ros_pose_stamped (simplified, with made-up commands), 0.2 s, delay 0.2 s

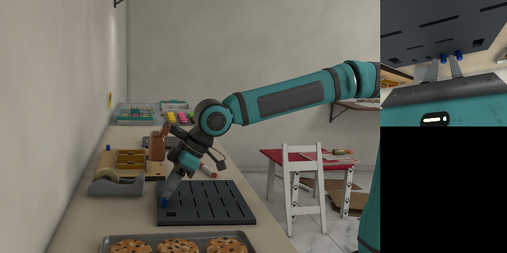R 642 -176 39, 47 -16 -87, 33 94 0, 27. Base. Camera 999 682 404, -43 -88 -20, -90 43 3
pose: {position: {x: 0.6422, y: -0.1758, z: 0.0394}, orientation: {x: 0.163, y: 0.952, z: -0.042, w: 0.256}}
gripper: {position: 0.0274}
base: {forward: 0.0000, left: 0.0000, turn_left: 0.000}

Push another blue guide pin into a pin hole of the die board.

pose: {position: {x: 0.6423, y: -0.1758, z: 0.0311}, orientation: {x: 0.163, y: 0.952, z: -0.042, w: 0.256}}
base: {forward: -0.0001, left: 0.0002, turn_left: 0.000}
